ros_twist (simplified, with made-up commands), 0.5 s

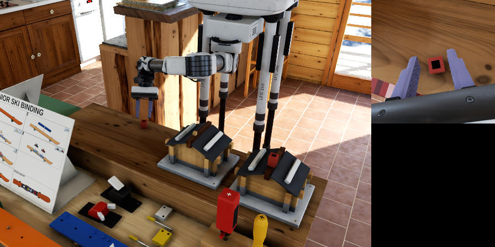R 576 -225 48, 58 26 -78, 41 -91 1, 40. Base. Camera 1568 524 750, -75 -41 -52, -48 88 0

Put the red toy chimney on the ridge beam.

twist: {linear: {x: 0.000, y: -0.002, z: -0.063}, angular: {x: 0.00, y: 0.00, z: 0.00}}
gripper: {position: 0.040}
cmd_vel: {linear: {x: 0.000, y: 0.000}, angular: {z: 0.000}}
